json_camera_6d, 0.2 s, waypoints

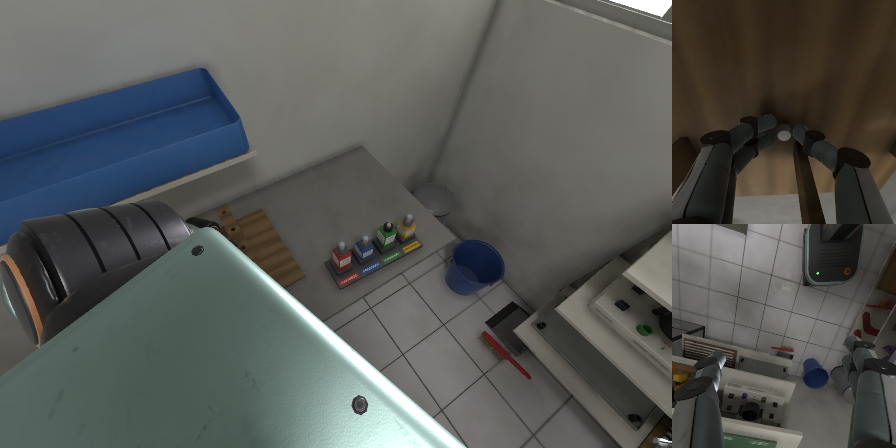R 517 358 368, 0 57 82, -77 -53 37, 126, tips 0 -75 146, 12 74 147, -12 74 147. L -322 129 944, 12 46 88, -50 -74 46, 18, tips 0 19 146, 12 -17 146, -12 -17 147. Base. Head 40 55. Camera 875, 0 -57 -82
{"right": {"position": [0.517, 0.358, 0.368], "rotation": [-0.641, 0.629, -0.440, -0.767, -0.526, 0.366], "gripper": 0.126, "thumb": [0.000, -0.075, 0.146], "index": [0.012, 0.074, 0.147], "middle": [-0.012, 0.074, 0.147]}, "left": {"position": [-0.322, 0.129, 0.944], "rotation": [-0.859, 0.493, -0.142, -0.498, -0.736, 0.459], "gripper": 0.018, "thumb": [0.000, 0.019, 0.146], "index": [0.012, -0.017, 0.146], "middle": [-0.012, -0.017, 0.147]}, "base": [0.000, 0.000, 0.000], "head": [0.696, 0.961]}

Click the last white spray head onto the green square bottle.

{"right": {"position": [0.517, 0.357, 0.368], "rotation": [-0.641, 0.628, -0.441, -0.767, -0.526, 0.367], "gripper": 0.126, "thumb": [0.000, -0.075, 0.146], "index": [0.012, 0.074, 0.147], "middle": [-0.012, 0.074, 0.147]}, "left": {"position": [-0.323, 0.130, 0.947], "rotation": [-0.858, 0.494, -0.141, -0.499, -0.736, 0.457], "gripper": 0.016, "thumb": [0.000, 0.014, 0.144], "index": [0.012, -0.019, 0.146], "middle": [-0.012, -0.013, 0.146]}, "base": [0.000, 0.000, 0.000], "head": [0.694, 0.961]}
